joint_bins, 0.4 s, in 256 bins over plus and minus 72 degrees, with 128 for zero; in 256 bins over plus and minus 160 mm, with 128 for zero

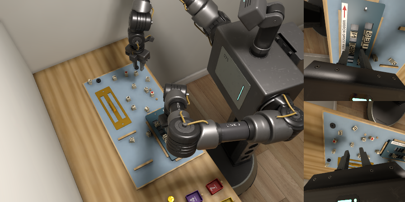R joints -45 138 38 129 -56 14 131, 421 -329 992, 0 0 -100, -58 81 0, 31. L joints 100 -3 -107 114 -70 2 119, 379 -3 894, 0 0 -100, 100 5 0, 31. Torso joints 716. Base. Camera 655 539 2061, -18 -51 -84, -94 34 -1

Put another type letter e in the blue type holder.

128 128 128 128 128 128 128 71 132 125 120 106 136 138 47 71 128 128 128 128
